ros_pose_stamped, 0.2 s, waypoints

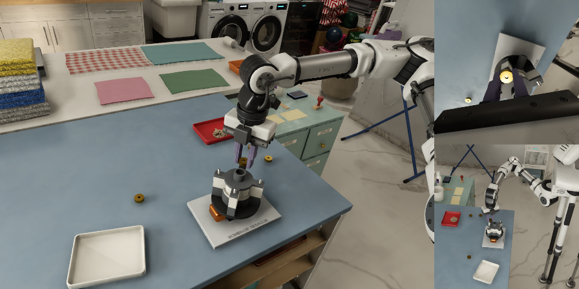R 622 148 141, -1 0 -100, -84 -54 0, 23. Base. Camera 189 476 582, 70 -40 -60, -45 -89 7
pose: {position: {x: 0.6221, y: 0.1481, z: 0.1415}, orientation: {x: -0.876, y: 0.482, z: 0.003, w: 0.001}}
gripper: {position: 0.0230}
base: {forward: 0.0000, left: 0.0000, turn_left: 0.000}

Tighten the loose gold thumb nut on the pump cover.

pose: {position: {x: 0.6228, y: 0.1474, z: 0.1416}, orientation: {x: -0.787, y: 0.617, z: 0.004, w: -0.003}}
gripper: {position: 0.0380}
base: {forward: -0.0001, left: 0.0001, turn_left: 0.000}
